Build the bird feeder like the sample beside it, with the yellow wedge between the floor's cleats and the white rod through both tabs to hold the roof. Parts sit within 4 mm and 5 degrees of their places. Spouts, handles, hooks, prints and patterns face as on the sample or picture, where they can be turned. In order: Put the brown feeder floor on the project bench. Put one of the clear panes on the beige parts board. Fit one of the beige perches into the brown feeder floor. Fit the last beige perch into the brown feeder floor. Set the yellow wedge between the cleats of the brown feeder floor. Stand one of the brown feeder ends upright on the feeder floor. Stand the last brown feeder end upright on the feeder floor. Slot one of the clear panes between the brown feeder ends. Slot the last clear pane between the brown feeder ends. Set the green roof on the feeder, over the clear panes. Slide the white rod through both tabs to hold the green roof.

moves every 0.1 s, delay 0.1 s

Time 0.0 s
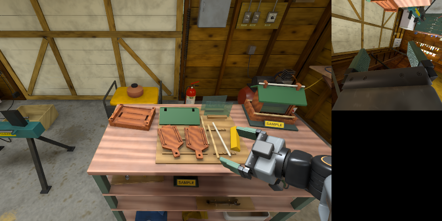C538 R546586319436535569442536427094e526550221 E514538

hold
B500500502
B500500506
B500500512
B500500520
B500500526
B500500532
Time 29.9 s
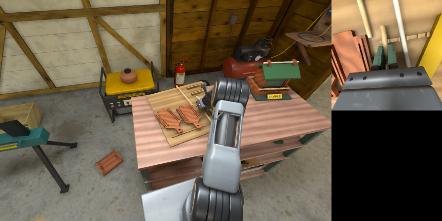C548 R558680420482588543593501538010e551580338 E484548

R520500494500503500500
R520500494500503500500
R519500495500503500500
R519500495
R519500495500503500500
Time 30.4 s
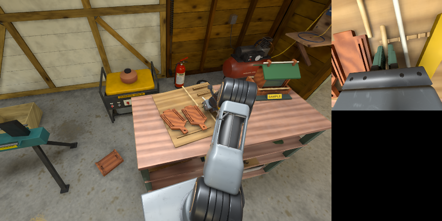C548 R567680417483588544594501534010e556580336 E484548

R520500495
R520500495500503499500
R519500495500503499500
R519500494500503500500
R519500494500503500500
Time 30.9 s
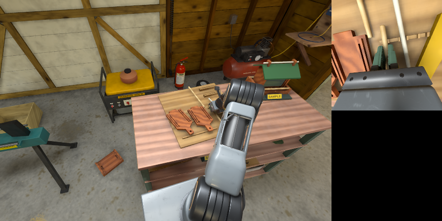C548 R577680415485588544595501531010e560580335 E484548

R519500495500503500500
R519500495
R520500495500503500500
R519500495500503499500
R519500495500503499500
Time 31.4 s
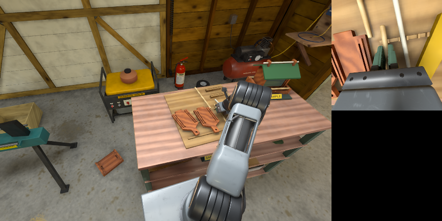C548 R587680412486588545596501527010e565581333 E484548

R518500495500503500500
R519500495500503500500
R519500495
R517500495500502500500
R514500496500502500500
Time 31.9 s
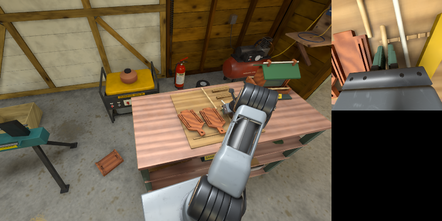C548 R596680409488588545597501523010e569582331 E484548

R510500497500502500500
R507500498
hold
hold
hold
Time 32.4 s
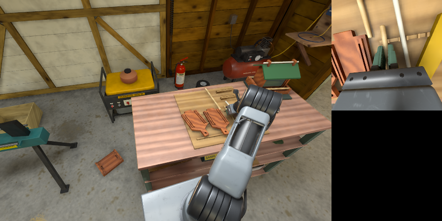C548 R601680408489588545598501521010e571583330 E484548

R500500501500501499513
hold
hold
R500500500
hold
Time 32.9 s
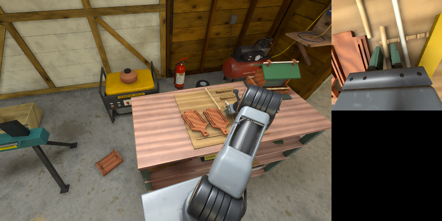C548 R601680408490588546598501521023e571583330 E484548

hold
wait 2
R500495499
R500488498500500500517
R497479494
R492473490
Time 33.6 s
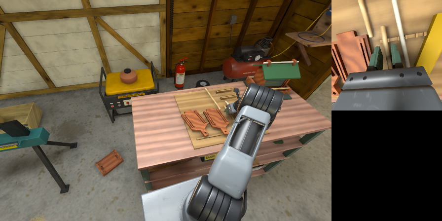C548 R601677407490588546598500520023e571581329 E484548

R479472486
R466474482500499500500
R457479479499498500500
R454482478499496500500
R453485478499496500500
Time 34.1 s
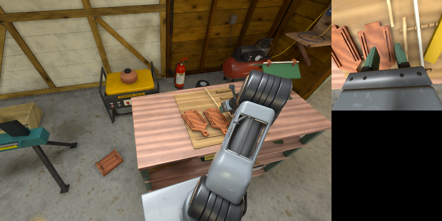C548 R586664398489589545597500522040e562565322 E484548

R453486478499495500500
R453487477499495500500
R454488476499495500500
R453488475498495500500
R454488474498495500500
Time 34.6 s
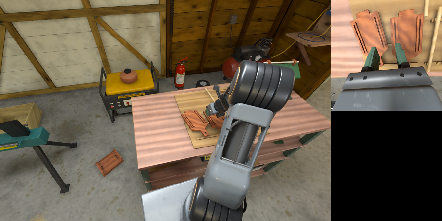C548 R561657386486589543595500530040e549552312 E484548

R454487473499495500500
R456487473499495500500
R456487473499495500500
R457487473499495501500
R461486475499495501500
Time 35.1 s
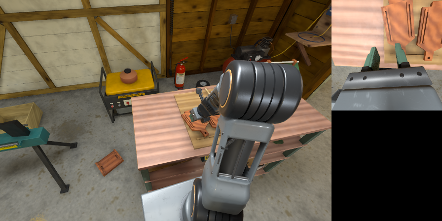C548 R537650372483590540592500539040e538543298 E484548

R467487479499496500500
R476491487499497500500
R485494493
R493497498
hold
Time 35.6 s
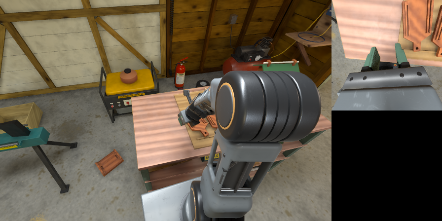C548 R524645364481591538590500543040e533540286 E484548

hold
hold
hold
B498500505
B496500514
B492500526
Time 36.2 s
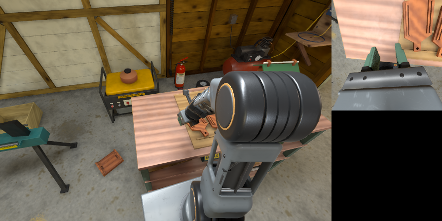C548 R524645364481591538590501543040e533540286 E484548

B489500536
R499500499 B486499545
B484499553
B481499560
B479499566
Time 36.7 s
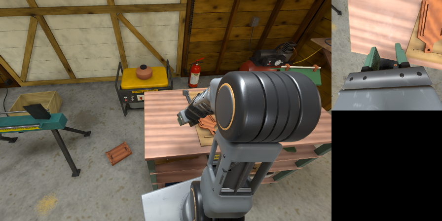C548 R524645364481591538590501543040e533540286 E484548

B477498572
B476498577
B474498580
R500499500 B474498580
B474498582
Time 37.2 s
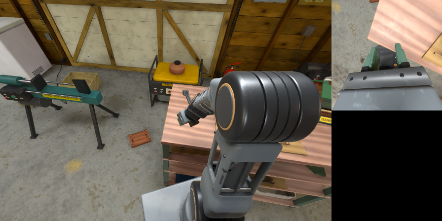C548 R524645364481591538590501543040e533540286 E484548

B474498583
B474498580
R500500500 B475498577
B477498573
B479498567
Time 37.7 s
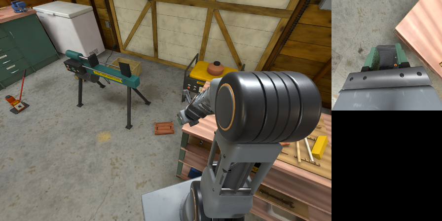C548 R523645364481591538590501543040e533540286 E484548

B481499560
R501500500 B483499552
B486499545
B489499536
B492499526
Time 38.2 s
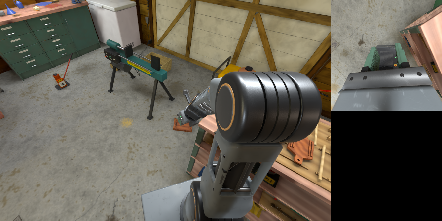C548 R524645364481591538590501543040e533540286 E484548

B494499516
R501500500
hold
hold
hold
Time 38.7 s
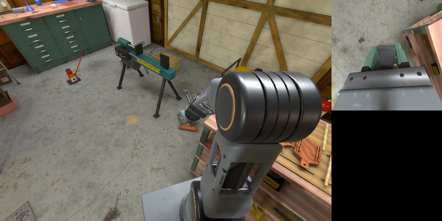C548 R524645364481591538590501543040e533540286 E484548

hold
B501500501
B506500506
B516500514
B528501526
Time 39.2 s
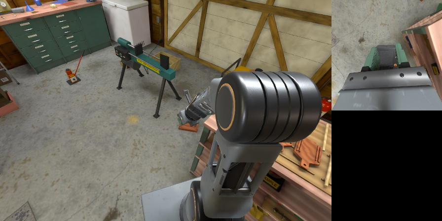C548 R524645364481591538590501543040e533540286 E484548

R499501502 B540502538
B549502547
B556503551
B562504556
R499500500 B567504560
